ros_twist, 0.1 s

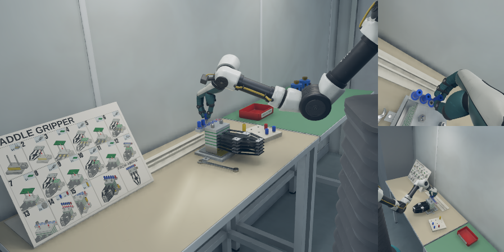R 574 -372 1006, 2 -3 -100, 79 -62 3, 5, tips 16 37 124, 24 57 125, 7 57 125, -10 42 56, -22 42 51. Base. Camera 383 853 1394, 20 -92 -33, -98 -19 -7

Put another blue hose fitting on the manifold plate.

twist: {linear: {x: -0.002, y: 0.000, z: -0.004}, angular: {x: 0.02, y: -0.04, z: 0.01}}
gripper: {position: 0.000}
thumb: {thumb_x: 0.000, thumb_y: 0.000, thumb_z: 0.000}
index: {index_x: 0.000, index_y: 0.000, index_z: 0.000}
middle: {middle_x: 0.000, middle_y: 0.000, middle_z: 0.000}
ring: {ring_x: 0.000, ring_y: 0.000, ring_z: 0.000}
little: {little_x: 0.000, little_y: 0.000, little_z: 0.000}
cmd_vel: {linear: {x: 0.000, y: 0.000}, angular: {z: 0.00}}
